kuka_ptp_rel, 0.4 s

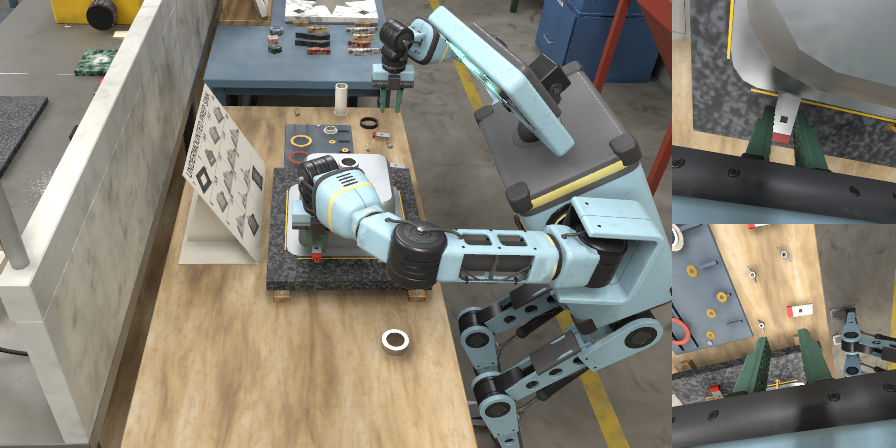R joints 141 92 -90 118 -82 107 119, 369 -479 186, 0 0 -100, -100 3 0, 31. L joints 127 10 -95 73 96 -84 -27, 580 8 97, 1 -5 -100, -100 0 -1, 21. Torso joints 321. Base. Camera 608 1119 1076, -5 -77 -63, -100 4 3

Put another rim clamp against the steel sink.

L: PTP_REL {A1 -0.80, A2 -0.29, A3 -0.23, A4 -0.13, A5 -0.63, A6 0.59, A7 0.16}
L: GRIP(0.2)
